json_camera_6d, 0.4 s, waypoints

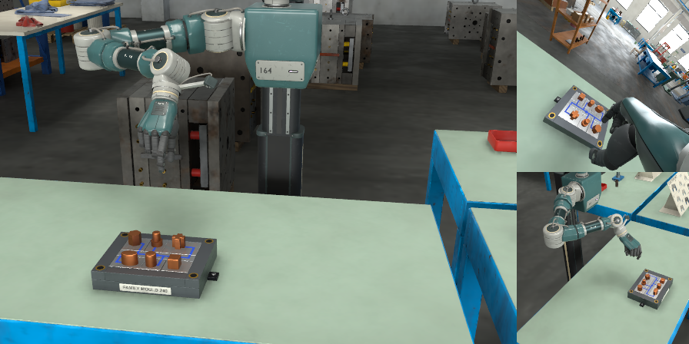R -209 -24 1352, -1 93 36, -18 35 -92, 33, tips 15 14 125, 15 80 125, 6 43 74, -10 41 65, -21 39 59. Base. Camera 698, 1 -93 -37
{"arm": {"position": [-0.209, -0.024, 1.352], "rotation": [0.984, 0.069, -0.162, -0.176, 0.351, -0.920], "gripper": 0.033, "thumb": [0.015, 0.014, 0.125], "index": [0.015, 0.080, 0.125], "middle": [0.006, 0.043, 0.074], "ring": [-0.010, 0.041, 0.065], "little": [-0.021, 0.039, 0.059]}, "base": [0.000, 0.000, 0.000]}

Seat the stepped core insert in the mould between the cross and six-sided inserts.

{"arm": {"position": [-0.206, -0.033, 1.366], "rotation": [0.985, 0.072, -0.160, -0.175, 0.362, -0.916], "gripper": 0.032, "thumb": [0.015, 0.014, 0.125], "index": [0.015, 0.079, 0.125], "middle": [0.006, 0.043, 0.074], "ring": [-0.010, 0.040, 0.066], "little": [-0.021, 0.039, 0.059]}, "base": [0.000, 0.000, 0.000]}
